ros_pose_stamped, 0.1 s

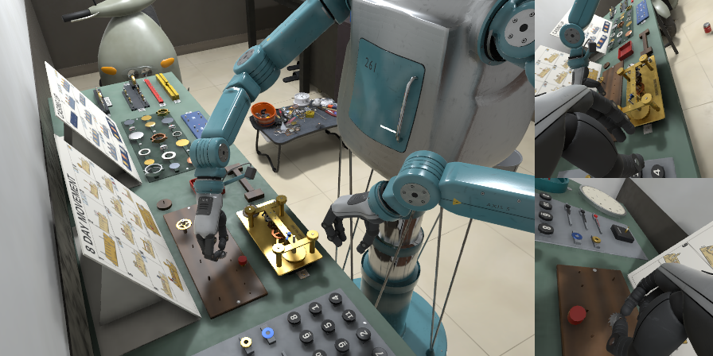R 520 -1 41, -9 15 -98, 69 72 5, 2, tips 18 35 106, 19 59 108, 6 45 64. L 321 192 150, 0 0 -100, -46 89 0, 26, tips 15 -27 124, 24 -68 126, 6 -68 125. Base. Camera 692 640 717, -34 -73 -59, -89 45 -4
right_pose: {position: {x: 0.5199, y: -0.0012, z: 0.0414}, orientation: {x: -0.368, y: -0.926, z: -0.052, w: 0.070}}
right_gripper: {position: 0.0016}
right_thumb: {thumb_x: 0.0179, thumb_y: 0.0352, thumb_z: 0.1061}
right_index: {index_x: 0.0186, index_y: 0.0587, index_z: 0.1081}
right_middle: {middle_x: 0.0065, middle_y: 0.0450, middle_z: 0.0639}
left_pose: {position: {x: 0.3208, y: 0.1924, z: 0.1499}, orientation: {x: 0.238, y: -0.971, z: -0.001, w: 0.002}}
left_gripper: {position: 0.0262}
left_thumb: {thumb_x: 0.0147, thumb_y: -0.0265, thumb_z: 0.1239}
left_index: {index_x: 0.0236, index_y: -0.0677, index_z: 0.1255}
left_middle: {middle_x: 0.0064, middle_y: -0.0678, middle_z: 0.1248}
base: {forward: 0.0000, left: 0.0000, turn_left: 0.000}

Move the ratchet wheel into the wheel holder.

right_pose: {position: {x: 0.5190, y: -0.0014, z: 0.0154}, orientation: {x: -0.369, y: -0.926, z: -0.052, w: 0.067}}
right_gripper: {position: 0.0000}
right_thumb: {thumb_x: 0.0189, thumb_y: 0.0422, thumb_z: 0.1031}
right_index: {index_x: 0.0195, index_y: 0.0527, index_z: 0.1051}
right_middle: {middle_x: 0.0065, middle_y: 0.0450, middle_z: 0.0629}
left_pose: {position: {x: 0.3206, y: 0.1923, z: 0.1500}, orientation: {x: 0.238, y: -0.971, z: 0.000, w: 0.002}}
left_gripper: {position: 0.0266}
left_thumb: {thumb_x: 0.0148, thumb_y: -0.0263, thumb_z: 0.1240}
